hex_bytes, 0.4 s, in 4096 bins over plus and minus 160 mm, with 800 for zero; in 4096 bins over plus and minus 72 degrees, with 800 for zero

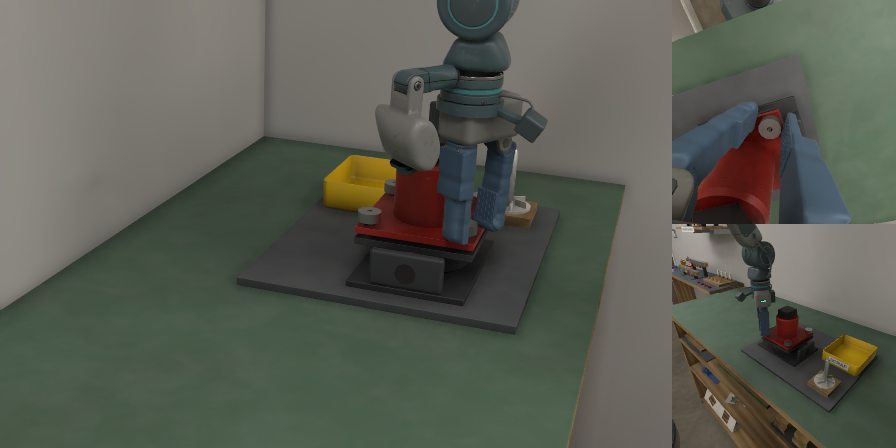R 150 398 1031, 0 100 0, -78 0 -62, 34. Camera 488, 1 36 93, 100 -4 0

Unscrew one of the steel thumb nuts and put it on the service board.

7657FB7FB803806CC9FFF
